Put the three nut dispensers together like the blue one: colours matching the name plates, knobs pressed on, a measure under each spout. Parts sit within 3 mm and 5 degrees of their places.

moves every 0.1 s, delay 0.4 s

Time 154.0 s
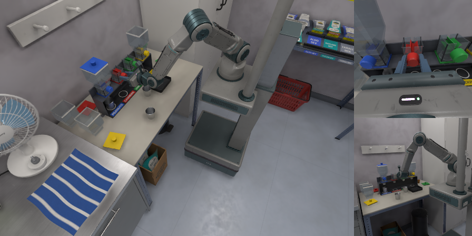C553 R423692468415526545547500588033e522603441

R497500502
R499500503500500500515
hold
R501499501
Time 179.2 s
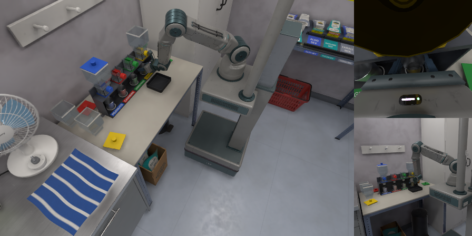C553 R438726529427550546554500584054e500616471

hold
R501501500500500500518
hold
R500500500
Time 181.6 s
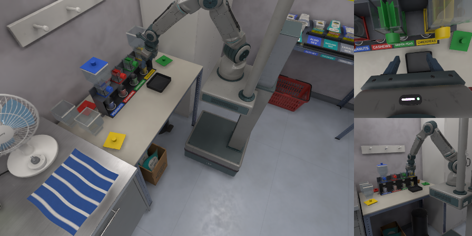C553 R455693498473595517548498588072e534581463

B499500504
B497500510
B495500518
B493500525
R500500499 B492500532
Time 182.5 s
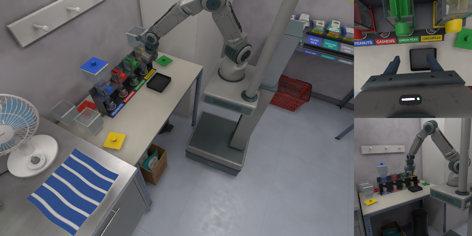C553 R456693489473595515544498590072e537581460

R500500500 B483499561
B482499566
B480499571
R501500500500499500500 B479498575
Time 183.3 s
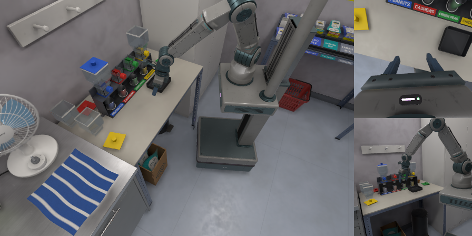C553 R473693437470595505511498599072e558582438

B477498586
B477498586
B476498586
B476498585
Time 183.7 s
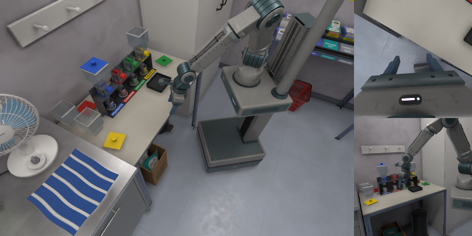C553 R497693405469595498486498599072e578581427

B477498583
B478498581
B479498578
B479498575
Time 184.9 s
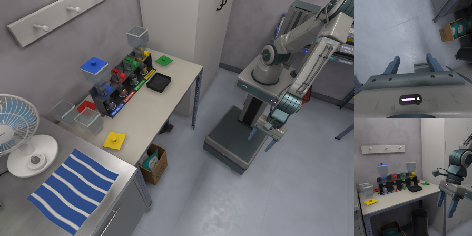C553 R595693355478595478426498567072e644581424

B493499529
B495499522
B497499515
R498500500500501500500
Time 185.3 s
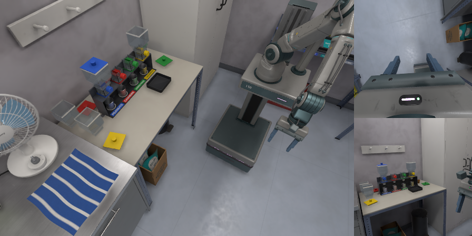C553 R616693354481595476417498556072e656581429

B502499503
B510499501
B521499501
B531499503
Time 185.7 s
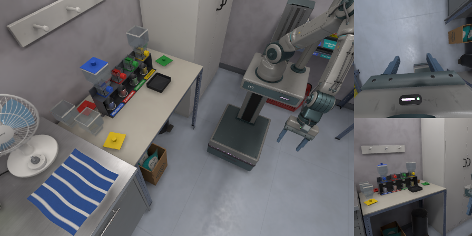C553 R625693354482595475414498552072e662581432

B539500508
B547500509
B554500508
B560501506
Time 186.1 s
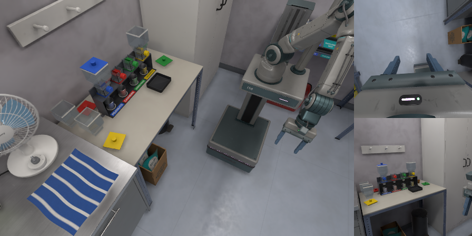C553 R620693350482595475416498554072e659581428

B565501506
B568501505
B570501504
B570501503
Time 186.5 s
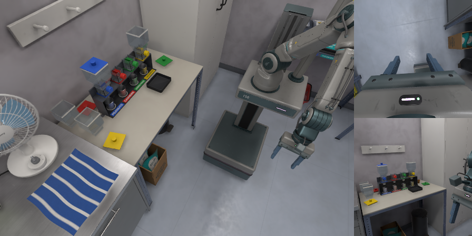C553 R610693331482595475415498553072e650581411

B569501503
B567501502
B563501501
B558501500
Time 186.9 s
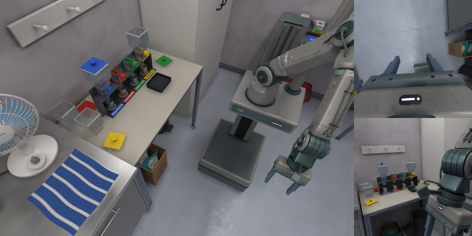C553 R597693305482595475415498553072e636581386

B552501500
B544501499
B535501499
B526501498
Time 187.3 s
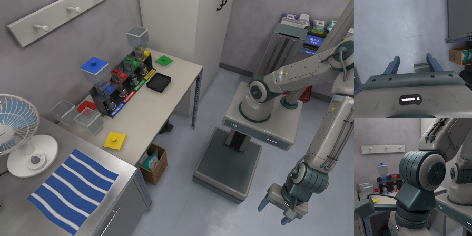C553 R584693280482595475415498553072e623581361

B517501498
B508501497
B503501495
B502501490
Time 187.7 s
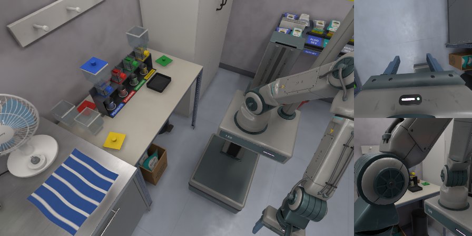C553 R576693265482595475415498552072e614581344

R500500500 B504501483
B506501475
R499500500 B508501468
B510501462
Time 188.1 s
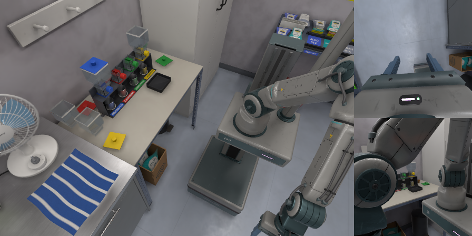C553 R573693262482595475415498553072e611581340

R499500500 B512501455
B514501449
R499500500 B516500442
B517500436
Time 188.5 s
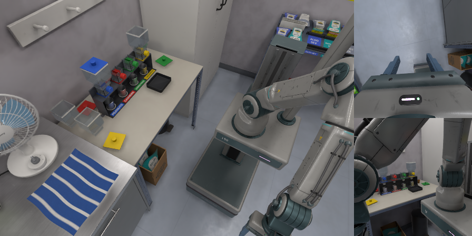C553 R561693262480595476419498559072e606581337

B518500429
R499500501 B519500425
B520499420
B522499415
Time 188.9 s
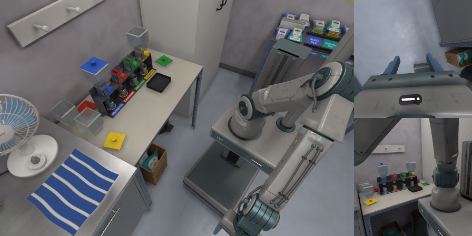C553 R538693264477595479429498570072e594581332

B523499412
B523498410
B523498407
B524498406
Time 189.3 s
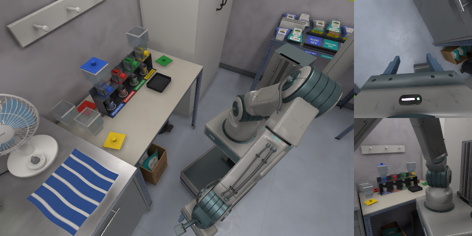C553 R506693273473595485445498583072e575581328

B525498407
B525498406
B524498406
B524497407
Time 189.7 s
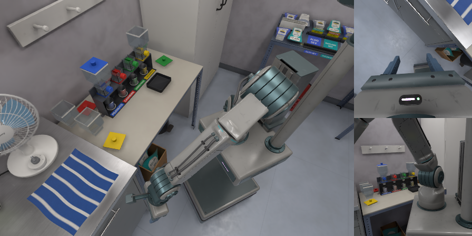C553 R471693292470595492467498594072e552581328

B524497410
B523497414
B522498418
B521498422
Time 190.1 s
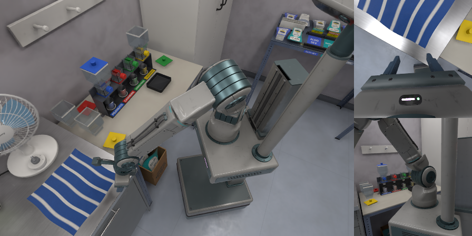C553 R441693320469595500492498600072e529581334

B520498427
B519498431
B518498436
B516498442
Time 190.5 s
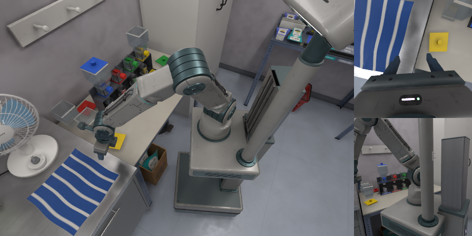C553 R420693353470595507516498599072e508581346

B514498449
R500500499 B513498456
B511499462
R500500499 B509499468
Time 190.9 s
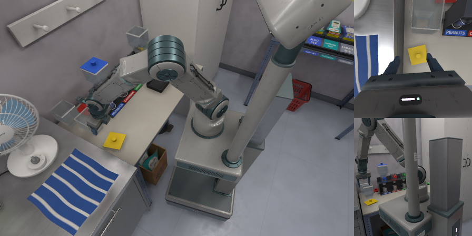C553 R409693383472595513536498593072e494581359

B507499474
B505499481
B503499488
R500500499
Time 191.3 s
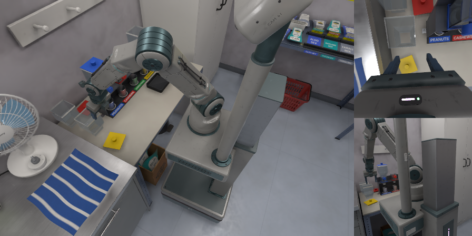C553 R405693404474595516547498588072e485581369

hold
hold
hold
hold
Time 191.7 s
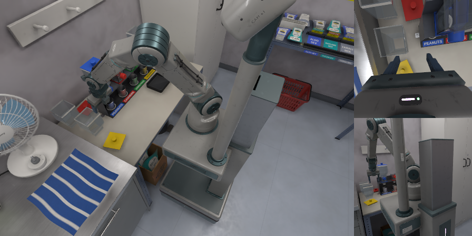C553 R404693411475595518552498585072e482581374

R488502495497499495538 B500500500
R476505490494498491500
R466508487492498487500
R464507486491497486500
R470505488492498489500
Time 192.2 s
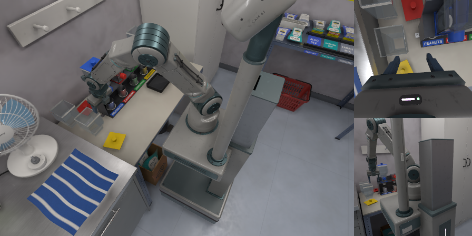C553 R404693411475595518552498585072e482582374

R479504492494498492500
R488502495496499496500
R492501497498499498500
R496500498499500499500
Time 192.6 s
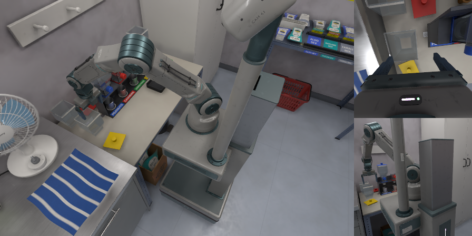C553 R392696406491599507549498587110e468592376

hold
R500500500
hold
hold
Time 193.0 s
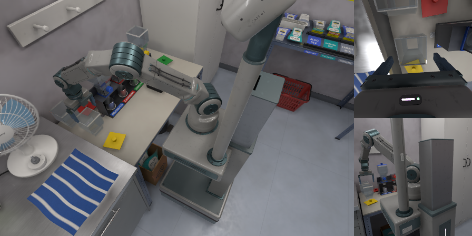C553 R385697403499600501547500588110e461599379

R499511501
R498521501
R498524501
R499519500
R500512500
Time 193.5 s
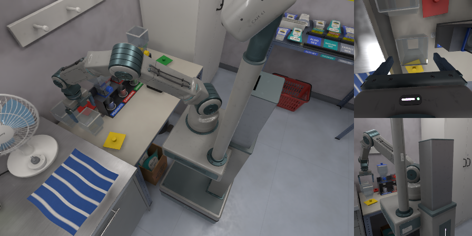C553 R385697403500600500547500588110e461599379

R500506500
hold
hold
R500499500500500500477
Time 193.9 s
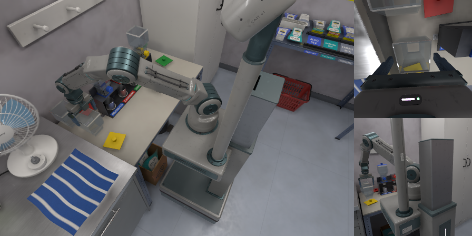C553 R384706403500600500547500588110e457603380

hold
hold
hold
hold
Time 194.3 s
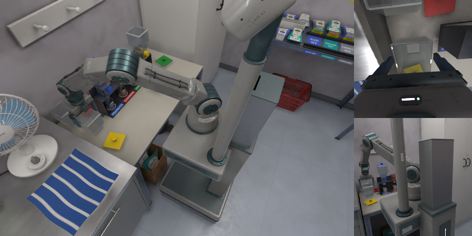C553 R384707403500600500547500588110e457604380

R500500501500500500493
R500500501500500500504
hold
hold
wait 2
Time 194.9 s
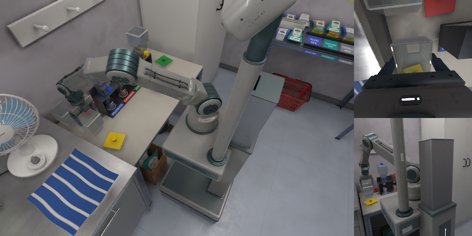C553 R384707403500600500547500588092e457604380

R504487500
R511475499
R529471498e525471494
R547476497e535464494
R556479500e541461498
R558480506499500499500e543463504
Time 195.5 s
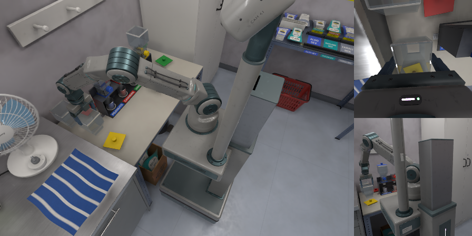C553 R385704403500600500547500588092e458603380

R554478517
R548475528
R539473539
R532473546
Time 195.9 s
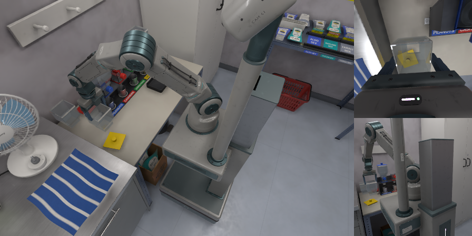C553 R404694403499600500547500588092e472588378

R526473550
R523472552
R521472553
R519473553500499500500e509496514
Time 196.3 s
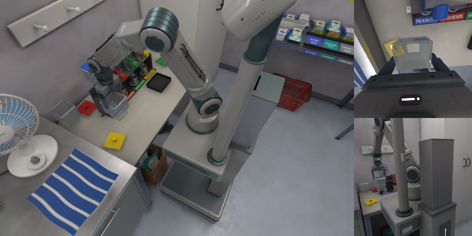C553 R423684416500600500547500588092e488576384

R518473552
R518473552
R518473554
R515474555
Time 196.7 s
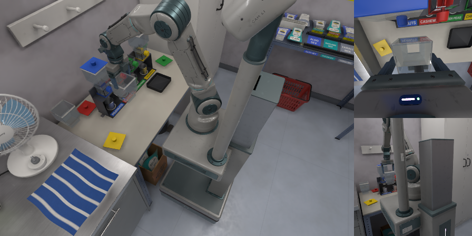C553 R433672438500600500547500588092e496572393

R509475555
R502477556
R491482556501499500500
R479488553
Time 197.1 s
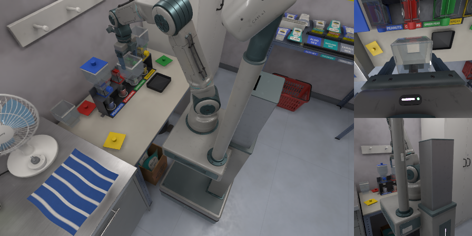C553 R441660461500600499547501588092e497571400

R471494544e464530532
R469499535
R475502524
R484504517
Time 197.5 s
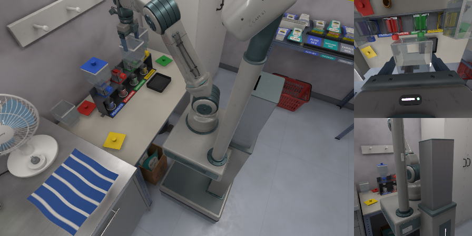C553 R440652485500600499546500589092e489577410

R492504509
R496504504
R498503501
hold
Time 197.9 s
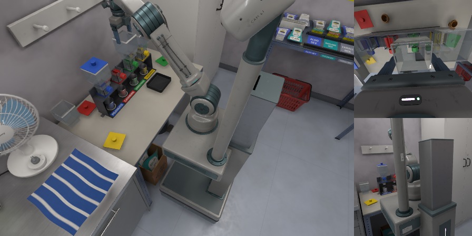C553 R428652498501600499546500589092e476589423

R500500500
hold
hold
R500501499
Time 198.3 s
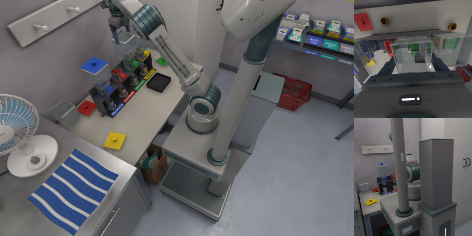C553 R427654500500600500546500589092e474592426

R501503500
R501504500501500500500
R501505500
R501505499
R500505500500500501500
R500504500
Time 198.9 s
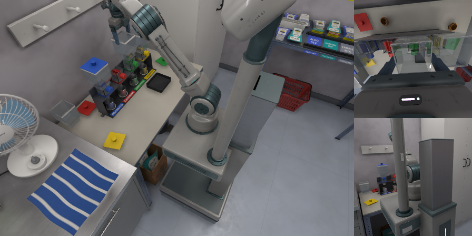C553 R427655500500600500546500589092e474592426

R500505500
R500505500
R500505500
R500505500
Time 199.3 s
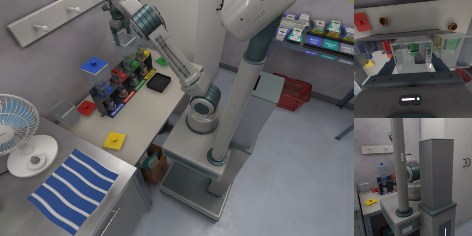C553 R427657500500600501546500589092e474591425

R500505500
R500504500
hold
hold
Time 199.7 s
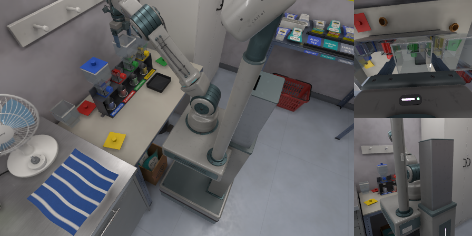C553 R427659500499600501546500589092e474592425

R500500500
hold
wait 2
R500500500500500500511
hold
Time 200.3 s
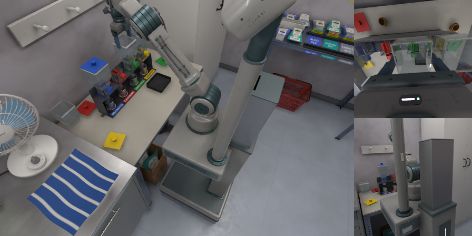C553 R427660500499600500546500589092e474592426

hold
hold
R500495500
R501483500
R504470497
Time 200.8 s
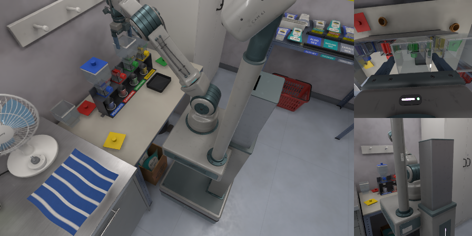C553 R427660500499600500546500589103e474592426

R511463489
R518464476500500500507
R521472459
R518483446500501501500
R509494438501501501500
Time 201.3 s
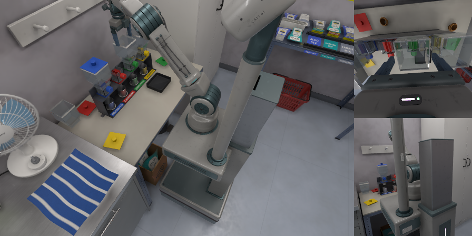C553 R427654500499600501546500589103e475590425

R502501436501500501500
R497504436501500501500
R496505436500501502500
R495506436500501502500
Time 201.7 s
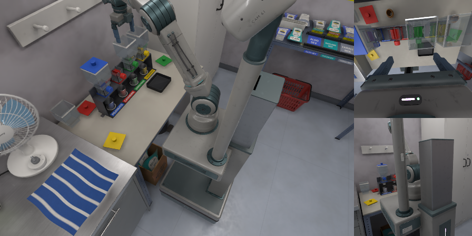C553 R435642484498600501546500589110e487578412

R494506436
R494506436501500501500
R492507436501500502500
R490508437501500503500
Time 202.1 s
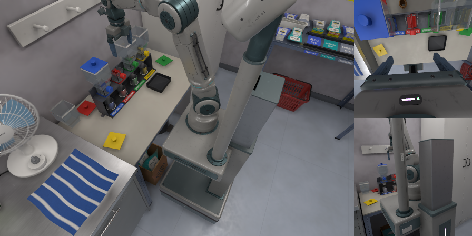C553 R434643457496600503547499588110e504569399

R483512441500501502500
R473519448500501502500e481504483
R462525459
R452529473501500501500
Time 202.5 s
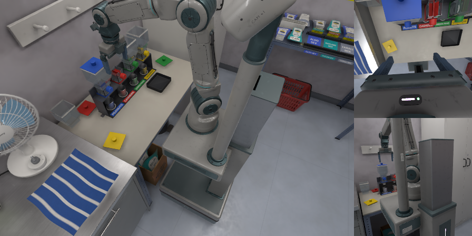C553 R432646429493600505548499588110e516566395

R447532489
R445534502500500501500
R444534510500500502500
R444533514
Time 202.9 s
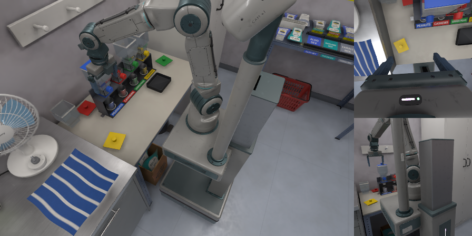C553 R421653407490599506548500588110e509568389

R444533515
R444533515
R444533515500500501500
R445533515
